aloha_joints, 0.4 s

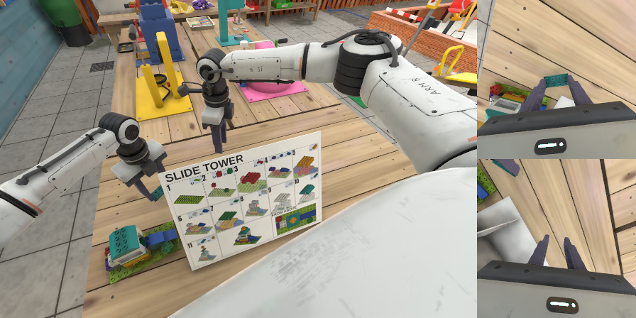R joints 89 31 -100 73 -88 80 -7, 558 -201 148, 0 0 -100, 75 -66 0, 39. L joints 68 6 -79 58 67 -85 -103, 546 35 70, 1 0 -100, 45 -90 0, 57. Torso joints 386. Base. Head -29 50. Camera 137 -37 610, 56 -31 -77, -48 -88 0
[1.193, 0.106, -1.377, 1.007, 1.171, -1.488, -1.799, 0.44, 1.549, 0.541, -1.744, 1.278, -1.537, 1.388, -0.117, 0.30, 0.386, 0.000, 0.000, 0.000, -0.502, 0.876]

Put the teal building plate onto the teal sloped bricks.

[1.214, 0.389, -1.259, 1.336, 1.210, -1.656, -1.338, 0.36, 1.549, 0.542, -1.745, 1.279, -1.538, 1.387, -0.116, 0.30, 0.386, 0.000, 0.000, 0.000, -0.502, 0.876]
